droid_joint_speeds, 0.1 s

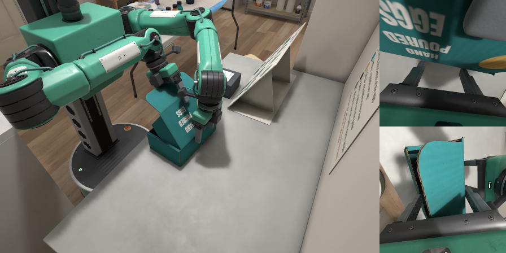R joints 110 25 -93 115 81 -88 3, 544 -31 170, 47 0 -88, 88 -4 47, 90. L joints 102 4 -101 63 -72 88 55, 670 -40 85, -7 0 -100, 3 100 0, 74. Torso joints 478. Base. Camera 936 -546 689, -38 59 -71, 84 54 -1

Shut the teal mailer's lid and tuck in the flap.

[0.04, -0.05, 0.09, -0.33, 0.85, -0.08, -0.14, 0.05, -0.07, 0.11, 0.07, 0.00, 0.07, -0.02, -0.19, 0.33, 0.001, 0.000, 0.000, 0.00]
